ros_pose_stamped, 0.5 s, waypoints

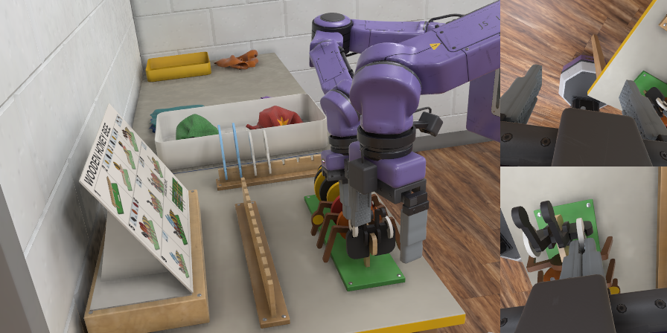R 462 -118 154, 8 17 -98, 95 -32 2, 5. L 589 140 288, 0 0 -100, 0 -100 0, 94. Base. Camera 982 625 688, -36 -83 -42, -90 43 -10
right_pose: {position: {x: 0.4617, y: -0.1183, z: 0.1537}, orientation: {x: -0.808, y: -0.582, z: -0.081, w: 0.046}}
right_gripper: {position: 0.0052}
left_pose: {position: {x: 0.5894, y: 0.1403, z: 0.2881}, orientation: {x: -1.000, y: 0.000, z: -0.001, w: 0.000}}
left_gripper: {position: 0.0940}
base: {forward: 0.0000, left: 0.0000, turn_left: 0.000}

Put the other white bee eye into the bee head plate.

right_pose: {position: {x: 0.4616, y: -0.1187, z: 0.1305}, orientation: {x: -0.808, y: -0.583, z: -0.077, w: 0.046}}
right_gripper: {position: 0.0002}
left_pose: {position: {x: 0.5903, y: 0.1402, z: 0.2879}, orientation: {x: -1.000, y: 0.000, z: 0.000, w: 0.000}}
